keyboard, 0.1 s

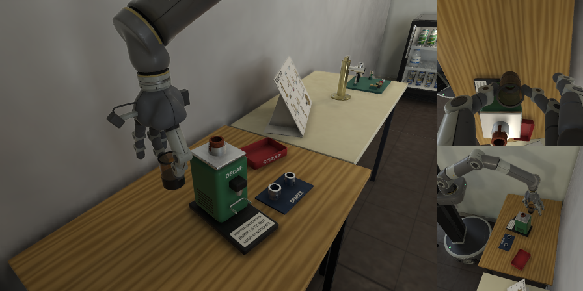R -127 346 517, 1 100 -1, -61 1 79, 42, tips 0 -34 176, 30 94 177, 0 32 177, -30 95 176. Camera 544, -3 51 86, 100 6 0

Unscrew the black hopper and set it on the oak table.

> a6 f24 s3 e3 x14
